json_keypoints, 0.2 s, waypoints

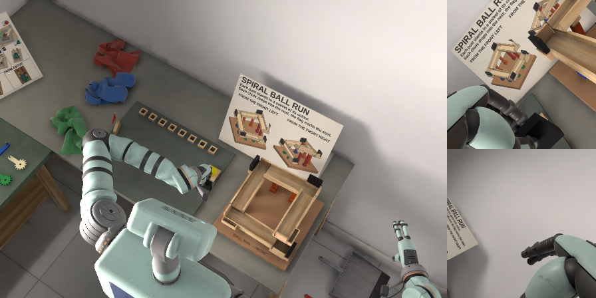R 457 -462 1133, 50 29 -82, 71 41 58, 81, tips 13 -10 103, 18 89 104, 3 90 105. L 429 155 891, 0 0 -100, -100 -3 0, 7, tips 12 -30 104, 18 -49 106, 3 -50 105. Base. Camera -203 -299 2501, 42 25 -87, 53 -85 1
{"right": {"points": [397.3, -497.0, 1231.1, 421.8, -482.9, 1104.1, 492.9, -441.8, 1162.2], "thumb": [12.6, -10.4, 103.3], "index": [17.8, 89.1, 104.2], "middle": [3.4, 89.5, 105.2]}, "left": {"points": [428.2, 155.3, 1010.5, 415.2, 155.1, 890.5, 442.4, 155.9, 890.6], "thumb": [12.1, -29.9, 104.2], "index": [17.6, -49.1, 105.6], "middle": [3.1, -50.2, 105.2]}, "base": [0.0, 0.0, 0.000]}

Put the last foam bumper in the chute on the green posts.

{"right": {"points": [397.2, -497.1, 1231.1, 421.8, -482.9, 1104.1, 492.8, -441.8, 1162.3], "thumb": [12.6, -10.2, 103.3], "index": [17.8, 89.0, 104.3], "middle": [3.4, 89.4, 105.3]}, "left": {"points": [409.4, 108.2, 1015.1, 400.0, 108.4, 895.1, 420.0, 108.6, 895.1], "thumb": [14.1, -42.9, 100.2], "index": [17.0, -39.4, 101.9], "middle": [3.3, -45.9, 103.5]}, "base": [0.0, -0.1, 0.000]}
